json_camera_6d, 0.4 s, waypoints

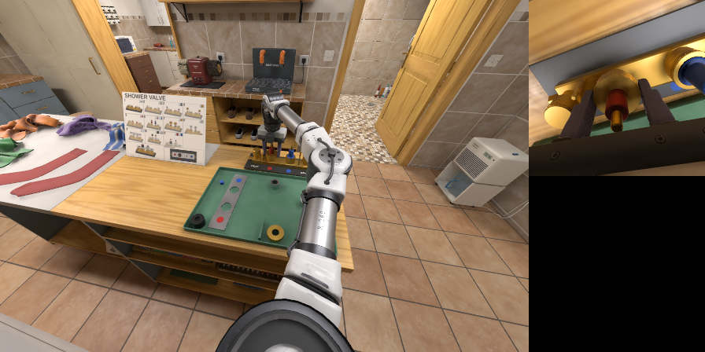R 33 -103 793, 1 74 67, 95 21 -24, 52. Base. Camera 1381, 0 -74 -67
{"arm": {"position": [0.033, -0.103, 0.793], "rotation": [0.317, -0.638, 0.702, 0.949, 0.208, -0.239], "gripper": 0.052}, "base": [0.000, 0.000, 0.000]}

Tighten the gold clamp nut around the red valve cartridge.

{"arm": {"position": [0.033, -0.104, 0.793], "rotation": [0.944, -0.225, 0.239, 0.329, 0.637, -0.698], "gripper": 0.042}, "base": [0.000, 0.000, 0.000]}
